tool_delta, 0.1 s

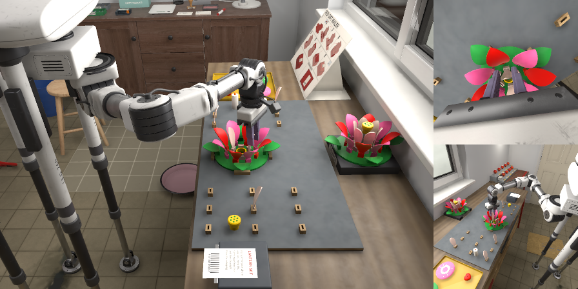R 95 640 943, 5 100 -4, -52 -1 -86, 25. Base. Camera 733, -2 57 82, 100 3 0

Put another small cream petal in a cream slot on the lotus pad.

R500500501500500500510 B500500500
